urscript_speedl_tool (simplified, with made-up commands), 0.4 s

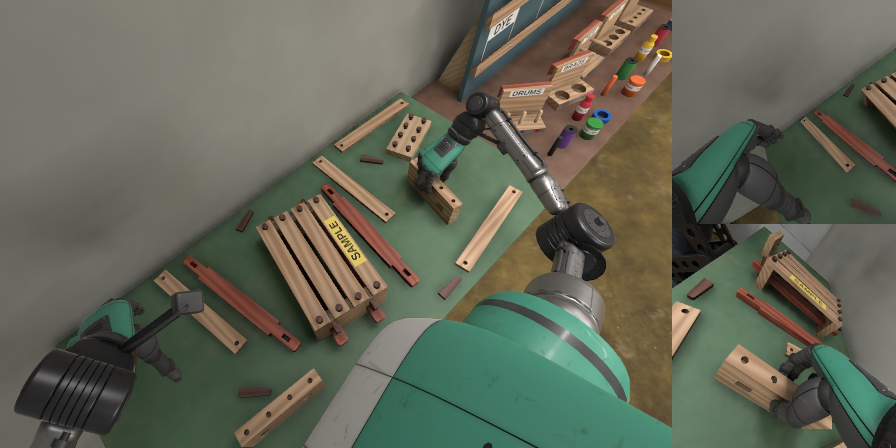R 209 762 574, 1 100 1, -87 1 -50, 26, tips 15 26 125, 24 67 126, 6 67 126, -10 40 66, -22 39 60. L -285 505 125, 0 100 0, 68 0 -73, 96, tips 15 12 123, 21 -106 124, 4 -106 125, -13 -107 122, -28 -104 102. Base. Camera 828, -5 85 52, 100 6 0

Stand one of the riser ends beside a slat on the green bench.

right: speedl(in_tool([0.000, -0.001, -0.002, 0.00, 0.00, 0.00]), a=5)
right: rq_move(232)
right: set_thumb([0.003, 0.038, -0.014])
right: set_index([-0.003, -0.014, -0.005])
right: set_middle([0.000, -0.015, -0.008])
right: set_ring([0.000, 0.000, -0.006])
right: set_little([0.002, 0.000, -0.005])
left: speedl(in_tool([0.000, 0.000, 0.000, 0.00, 0.00, 0.00]), a=5)
left: rq_move(0)
left: set_thumb([0.000, 0.000, 0.000])
left: set_index([0.000, 0.000, 0.000])
left: set_middle([0.000, 0.000, 0.000])
left: set_ring([0.000, 0.000, 0.000])
left: set_little([0.000, 0.000, 0.000])
set_base([0.000, 0.000, 0.000])
